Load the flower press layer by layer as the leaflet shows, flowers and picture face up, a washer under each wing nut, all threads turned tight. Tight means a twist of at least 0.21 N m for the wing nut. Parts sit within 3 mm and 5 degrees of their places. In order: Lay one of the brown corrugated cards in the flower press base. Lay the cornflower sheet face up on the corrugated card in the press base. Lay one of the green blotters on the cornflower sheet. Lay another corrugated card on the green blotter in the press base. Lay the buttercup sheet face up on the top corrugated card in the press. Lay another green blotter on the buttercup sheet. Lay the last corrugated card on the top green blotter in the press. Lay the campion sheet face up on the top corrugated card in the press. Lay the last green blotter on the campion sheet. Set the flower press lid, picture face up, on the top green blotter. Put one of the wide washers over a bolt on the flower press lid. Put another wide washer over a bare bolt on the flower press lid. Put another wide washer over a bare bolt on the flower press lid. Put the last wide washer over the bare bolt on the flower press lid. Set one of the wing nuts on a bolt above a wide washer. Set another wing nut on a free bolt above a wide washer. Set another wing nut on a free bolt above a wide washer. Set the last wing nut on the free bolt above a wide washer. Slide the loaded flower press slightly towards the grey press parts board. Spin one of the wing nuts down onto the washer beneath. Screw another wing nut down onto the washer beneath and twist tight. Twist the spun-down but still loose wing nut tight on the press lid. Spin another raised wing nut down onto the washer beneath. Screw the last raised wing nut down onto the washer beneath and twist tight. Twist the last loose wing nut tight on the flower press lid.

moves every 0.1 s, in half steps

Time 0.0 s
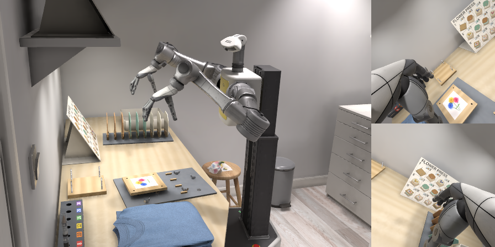C517 R448607729500600500400500490104t509490633i525612635m507613635r489613631e470562822 L476609620500600500600500510103t509510633i525388635m507387635r489387631e570606590

R503498503 L503498503
hold
R501498503r500489501
Rr499455493
Ri501500500r499438468
Rr500449443
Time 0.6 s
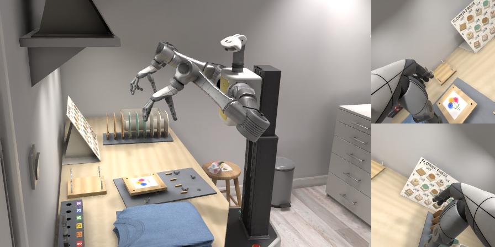C517 R448607729500600500400500490104t509490633i525612635m507613635r488554609e470562822 L477609620500600500600500510103t509510633i525388635m507387635r489387631e570606590

Rr500478451
hold
Rr501501493
Rt500502501i500499500
R503492503t501506501i500496501m500496500
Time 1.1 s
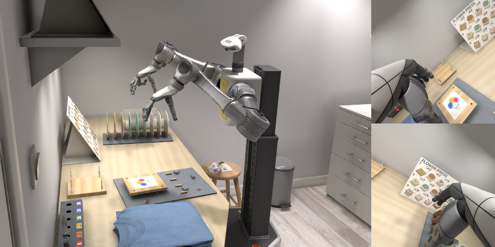C517 R448607729500600500400500490104t509491633i526611635m507612635r489544571e470562822 L477609620500600500600500510103t509510633i525388635m507387635r489387631e570606590

R503482503t501509501i500493500m500493500
R501482503t502509500i500491500m500490500
Ri500490500m500490500
Ri500490500m500490500
Rt501503499i500490500m500490500
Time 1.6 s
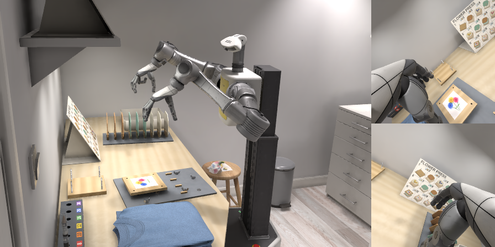C517 R447604729500600500400500490078t511502634i526595636m506597635r489544571e471560822 L477609620500600500600500510103t509510633i525388635m507387635r489387631e570606590

Rt501507500i500490500m500489500
R504498501t502509500i500490500m500489500
Rt502510500i500490500m500489500
R505496504t502510500i500489500m500489500
Rt502511500i500489500m500490500
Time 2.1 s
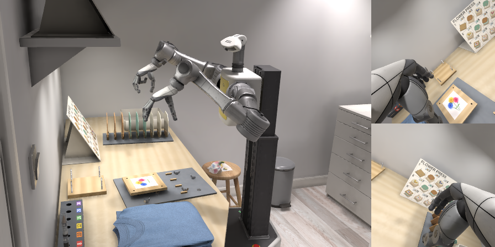C517 R448604729500600500400500490046t513516634i526578636m506579635r489544571e471560822 L477609620500600500600500510103t509510633i525388635m507387635r489387631e570606590

Rt502510500m500490500
R503498503t502510500i500494500m500495500
Rt502510501i500496500m500495500
Rt500504499i500495499m500496499 B500500501
Rt500499500i500499500m500499500 B501504507
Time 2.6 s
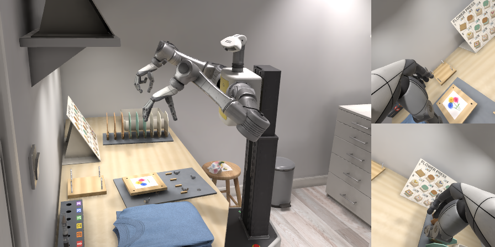C517 R448604729500600500401500490024t515529634i526569635m506569635r489544571e471560822 L477609619500600500599500510103t509510633i525388635m507387635r489387631e570606590

Rt500501500m501500500 B502512518
Rt500503500i500498500m500499500 B503521531
Rt502520495i499490497m500491497r500500498 L503502491 B504528544
Rt500501500i500501500m500501500r501500500 B505535554
Rt499497501i500504501m500503501r500500501 B505541562
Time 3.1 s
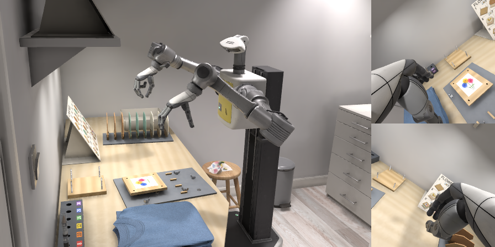C517 R451604698500600500403500477009t517539632i525564634m507565634r489544570e462560793 L494609594500600500597500523103t509510633i525388635m507387635r489387631e591606577

B505544568
B505546573
B505548575
B505548575
B505545570
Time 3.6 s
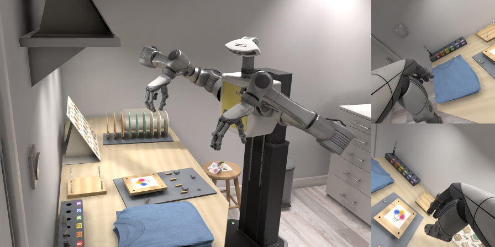C517 R474604632500600501414500449021t515532634i525569636m507569635r489544572e456560732 L546610544500600501586500551103t509510633i525388635m507387635r489387631e639606559

B505541565
B505536557
B504530548
B503523535
B502515523
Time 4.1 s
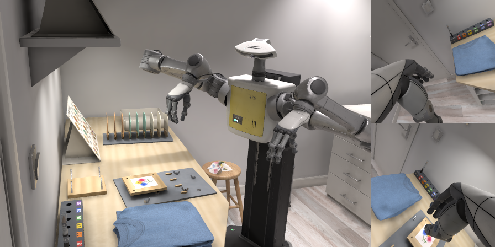C517 R497604597500600501425500434021t515532634i525569636m507569635r489544572e461560688 L584610524500600501575500566103t509510633i525388635m507387635r489387631e675606554

B501506510
hold
hold
hold
hold
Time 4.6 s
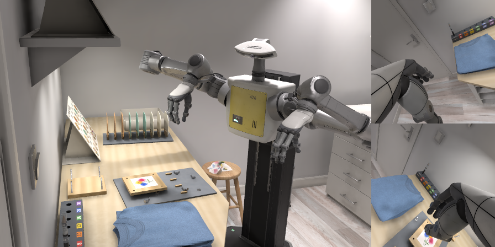C517 R498604596500600500425500434021t515532634i525569636m507569635r489544572e462560684 L585609524500600500575500566103t509510633i525388635m507387635r489387631e679606554

hold
hold
hold
hold
hold
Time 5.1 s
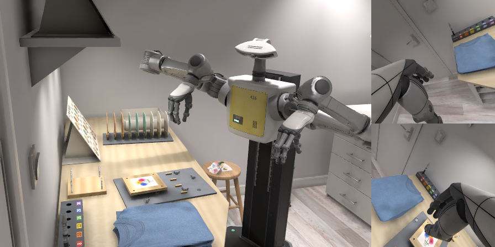C517 R498604596500600500425500434021t515532634i525569636m507569635r489544572e462560684 L585609524500600500575500566103t509510633i525388635m507387635r489387631e679606554

hold
R501506503e501510496 L501506503e498506499
R501520503e501524498 L501520503e498520499
R499534504e501538498 L501534504e498536499
R499546504e499548497 L501544504e498546499
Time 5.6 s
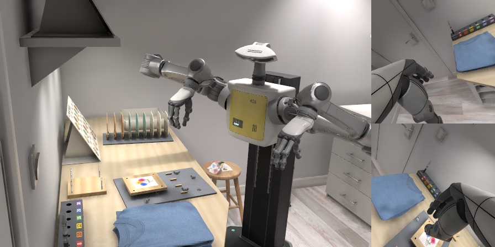C517 R498610595500600500425500434021t515532634i525569636m507569635r489544572e462565684 L586615524500600500575500566103t509510633i525388635m507387635r489387631e679610554

R501552504e498552495 L499550502e500550500
R501544503e499546496 L499544502e500544500
R501538503e501542498 L501538504e500540500
R501540504e501544498 L502540505e498542499
R501540504e501544498 L501540504e498542499
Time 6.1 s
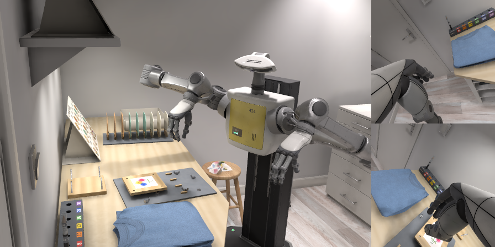C517 R498623596500600500425500434021t515532634i525569636m507569635r489544572e462577684 L586628524500600500575500566103t509510633i525388635m507387635r489387631e679623555

R499540502e501544498 L499538502e498540499
R499532502e503540499 L501532503e499536497
R501518503e503528499 L501518503e497524497
R501504504
L501498504
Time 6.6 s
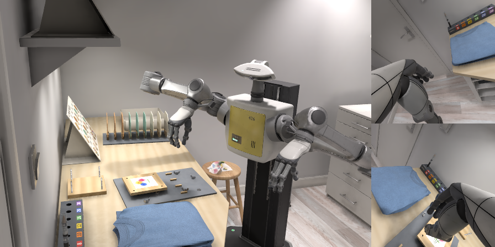C517 R498628595500600500425500434021t515532634i525569636m507569635r489544572e463585684 L586634523500600500575500566103t509510633i525388635m507387635r489387631e678631554

hold
hold
hold
R466500530500504500500
R429498557500506500500
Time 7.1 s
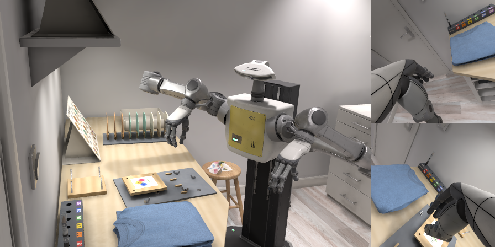C517 R496629597500600500424500435021t515532634i525569636m507569635r489544572e461585687 L586635523500600501575500566103t509510633i525388635m507387635r489387631e679631554

R414498569500506500500
R414500569500508500500
R419498567500508500500
R420498565500508500500e486508588
R418500564500508500500
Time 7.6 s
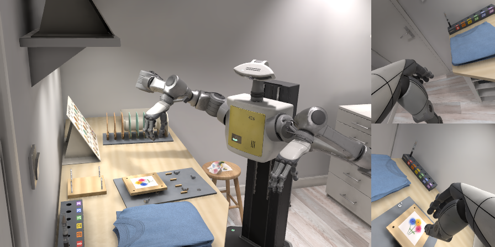C517 R470629617500600500420500440021t515532634i525569636m507569635r489544572e454589712 L586634523500600500575500566103t509510633i525388635m507387635r489387631e679631554

R417498566500508500500
R416498568500506500500
R418500569501506503500
R423500568501508503500
R425500569500508500500e511504572
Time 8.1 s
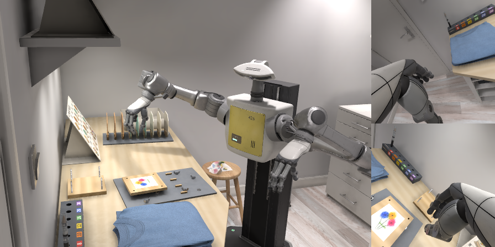C517 R448629635500600500416500446021t515532634i525569636m507569635r489544572e454592735 L586634524500600500575500566103t509510633i525388635m507387635r489387631e679631554

R430500573500508500500e515502571
R435500577500508500500e518504570
R438502578500508500500e520506569
R442502579499506502500e523504566
R448502581500506500500
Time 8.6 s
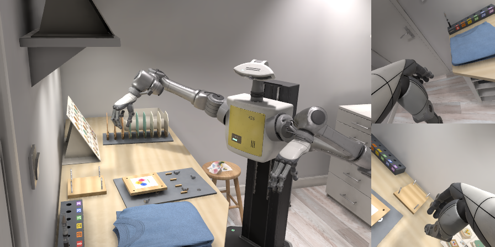C517 R430630655500600500413500451021t515532634i525569636m507569635r489544572e459593755 L586634524500600500575500566103t509510633i525388635m507387635r489387631e679631554

R453502583500508500500
R457504586500508500500
R460504588501506503500
R466502590501506503500
R470504591500508500500
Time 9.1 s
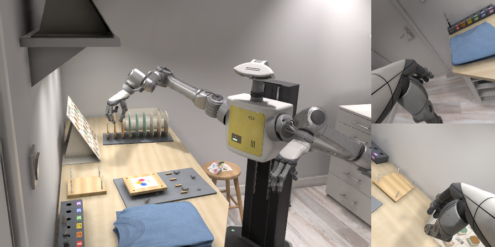C517 R419631679500600500410500457021t515532634i525569636m507569635r489544572e469593773 L585634524500600500575500566103t509510633i525388635m507387635r489387631e679631554

R473504594500508500500
R477504596500506500500
R480506597500506500500
R484506598500508500500
R487506602500508500500
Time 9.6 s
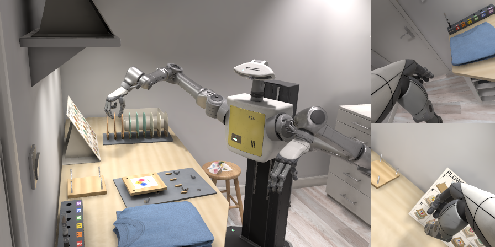C517 R413633702500600499407500463021t515532634i525569636m507569635r489544572e484590788 L585634524500600500575500566103t509510633i525388635m507387635r489387631e679631554

R491506603500506500500
R495508604502506501500e558496540
R497508605502506501500
R497506605500508500500
R497506605500508500500
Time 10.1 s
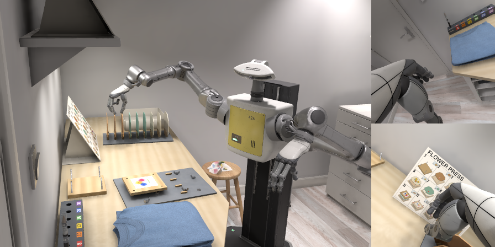C517 R411635734500600499405500469021t515532634i525569636m507569635r489544572e501588799 L585634524500600500575500566103t509510633i525388635m507387635r489387631e679631554

R497508605500506500500
R497508605500506500500
R497508605502506501500e542504519
R497506605502508501500
R497508605500508500500
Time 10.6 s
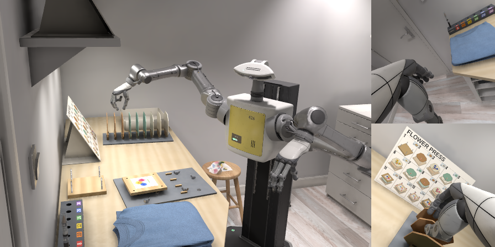C517 R409638763500600499403500475021t515532634i525569636m507569635r489544572e514588805 L585634524500600500575500566103t509510633i525388635m507387635r489387631e678631554

R499512599500506500500
R499532574502504501500
R499552544
R500540519
R502516507500502500500
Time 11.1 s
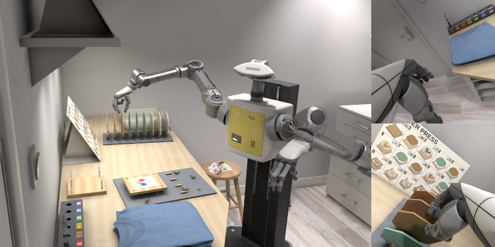C517 R408647777500600500403500478021t515532634i525569636m507569635r489544572e518588806 L585634524500600500575500566103t509510633i525388635m507387635r489387631e678631554

hold
hold
hold
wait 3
R501498498
hold
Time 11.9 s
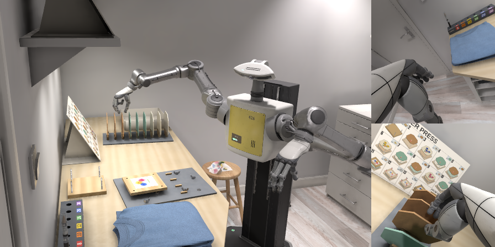C517 R409647776500600500402500478021t515532634i525569636m507569635r489544572e518588806 L585634524500600500575500566103t509510633i525388635m507387635r489387631e678631554

hold
R503498499
hold
hold
R503522503t500503500i500496500m500497500
R503542503502498501500t501505500i500494500m500495500
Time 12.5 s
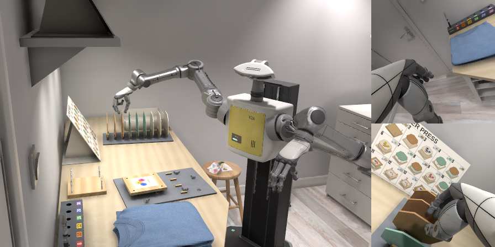C517 R409649776500600500402500478020t516532634i525568636m507569635r489544572e518588806 L585634524500600500575500566103t509510633i525388635m507387635r489387631e678631554

R501532503i500494500m500495500
R500514500500500500500t501504500i500494500m500495500
Rt501503500i500494500m500495500e497506501
Rt501503501i500494500m500495500
Rt501503501i500494500m500495500
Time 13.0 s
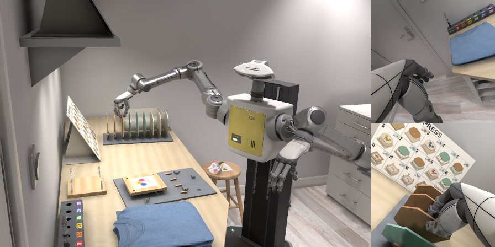C517 R409654776500600500403500478005t517538634i526559636m507561635r489544572e517588806 L585634524500600500575500566103t509510633i525388635m507387635r489387631e678631554

R502490501t501504500m500495500
R503454497i499497499m500499500
R502418488498502499500t501508497i499495498m500498498r500500498
R510414461496506494500t501513495i498493497m500496497r500500497
R515426433494510492500t501514495r500500497
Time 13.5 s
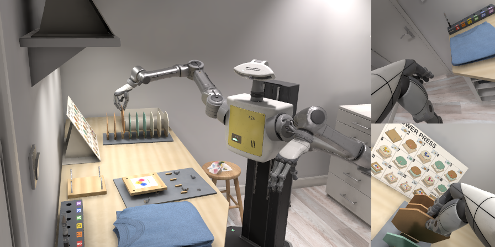C517 R409640772502600499402501480000t517541634i526556636m507558635r489544570e517587806 L586634524500600500575500566103t509510633i525388635m507387635r489387631e678631554

R518436419495514490500t501514495i498492497m499494497r500500497e474498491
R517440415493514489500t501513496r500500497
R513448415492514487500t501513496r500500497
R509460414492516487500t501513496r500501497
R500478411491520484500t501514495r500501497
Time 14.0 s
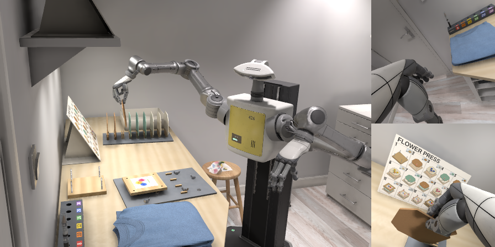C517 R413625749511599492401511493000t517541634i526556636m506557635r489544565e508586802 L585634524500600500575500566103t509510633i525388635m507387635r489387631e678631554

R494494409490522481500t501514495r500501497
R487510406490524481500t501514495r500501497
R481522404488526481500t501513496
R479528403487528478500t501513496r500501498
R479530403487528478500t501513496r500501499
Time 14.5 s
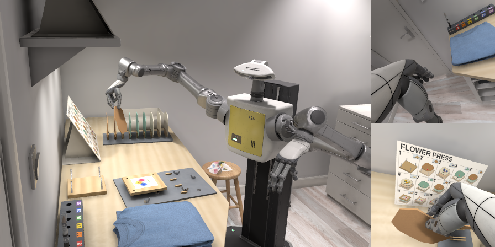C517 R410628725524595479405527513000t517541634i526556636m506557635r489546561e487589790 L585634524500600500575500566103t509510633i525388635m507387635r489387631e678631554

R479530403488528479500t501514496
R481530404488528481500t501514496m500495498
R481528404486528480500t501513495
R480528406486528480500t501513495e438518429
R481528404488528481500t501513495e445516427
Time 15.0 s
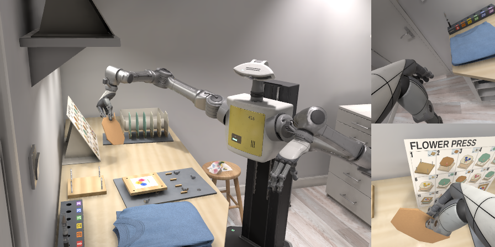C517 R404637695536583458421551533000t517541634i526556636m507558635r489547560e468596773 L585634524500600500575500566103t509510633i525388635m507387635r489387631e679631554

R481528404488528481500t501513496
R481530404487528478500t501513496
R480530406487528478500t501513496
R483530405488528481500t501513495
R483530405488528481500t501513495
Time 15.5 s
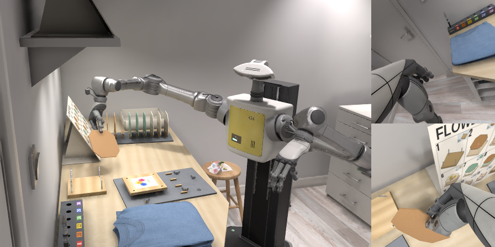C517 R399645667538570439444570545000t517541634i526556636m507557635r489547560e456602752 L585634524500600500575500566103t509510633i525388635m507387635r489387631e679631554

R483530405486530480500t501513495
R483530405486530480500t501513496
R483530405488528481500t501513496
R483530405488528481500t501513496e482526409
R483528405486528480500t501514496e487522406
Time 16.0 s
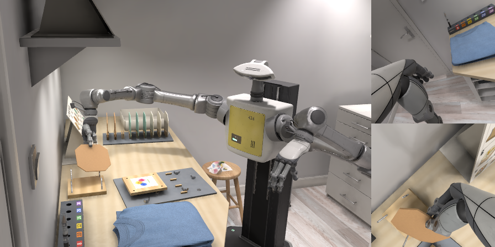C517 R393653639532554422472584547000t517541634i526556636m507557635r489547560e449610729 L585634524500600500575500566103t509510633i525388635m507387635r489387631e679631554

R486526414488526481500t501514496
R491516448493518489500t501514495
R497504484t501513495
R501496503497502501500t501513495
Rt501513495
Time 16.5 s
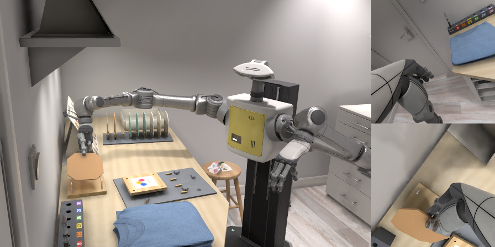C517 R391657626526547416486588545000t517541634i526556636m507557635r489547560e449613718 L585634523500600500575500566103t509510633i525388635m507387635r489387631e679631554

Rt501513496
Rt501513496
Rt501513496
Rt501514496
Rt501514496
R501498504t501514495
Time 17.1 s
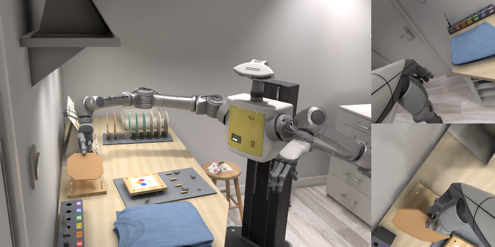C517 R391657627526547415486588545000t517541635i526556636m507557635r489547560e449613718 L586634524500600500575500566103t509510633i525388635m507387635r489387631e679631554

Rt501513495
Rt501513495
Rt501513495
Rt501513496i497492497
R503504503499500496500t501513496
R500516506498502487500t501513496
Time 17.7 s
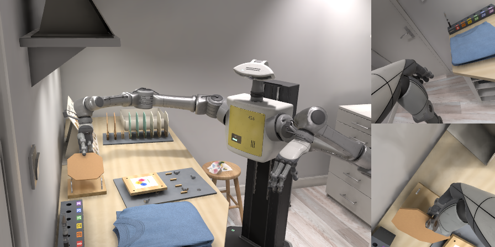C517 R391658627527546415489589545000t517541634i525556636m507557635r489547560e449613718 L586634524500600500575500566103t509510633i525388635m507387635r489387631e679631554

R501532504498504487500t501514496
R501548503500502494500t501514496
R502550501t501514495
R502544501496500499500t501513495
R501536503492500497500t501513495
